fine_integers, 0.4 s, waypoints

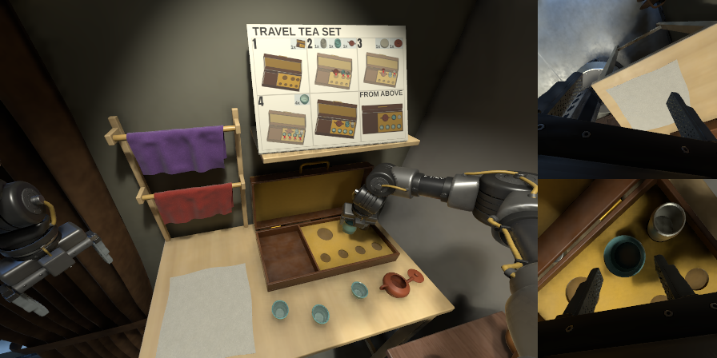R 576 -470 85, 33 -18 -93, -49 -87 0, 68. L 447 317 261, 0 0 -100, 75 -66 0, 110. Base. Head -14 35. Camera 135 -22 681, 79 -20 -58, -25 -97 0
57579,-47048,8519,29006,-7521,5673,6798,44722,31714,26113,-28589,-12949,-68,11000,0,0,0,-2491,6186

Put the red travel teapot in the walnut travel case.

52268,-46248,10774,30350,-4912,3817,6798,44733,31709,26115,-28590,-12948,-70,11000,0,-1,0,-2483,6184
